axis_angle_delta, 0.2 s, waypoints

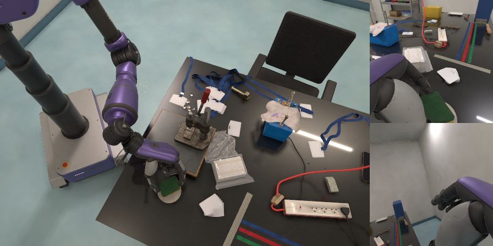R 633 -17 494, 24 84 -48, 90 -1 43, 168, tips 26 -19 216, 37 182 218, 7 183 219, -22 184 213, -49 181 180. L 823 478 79, 56 -6 -82, -11 -99 0, 51, tips 26 -26 218, 26 -131 220, 11 -76 127, -17 -70 114, -37 -69 103. Camera 1115 429 1169, -45 18 -88, 38 93 0

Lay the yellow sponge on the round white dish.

right position: -0.1 0.0 0.0; rotation: 0.26 -0.48 0.83 0.2
left position: 0.5 -0.2 -1.7; rotation: 0.12 0.64 0.76 0.9; gripper: 3.6; thumb: 0.0 -0.4 0.0; index: 0.0 0.3 0.0; middle: 0.0 0.0 0.0; ring: 0.0 0.0 0.0; little: 0.1 0.0 0.0
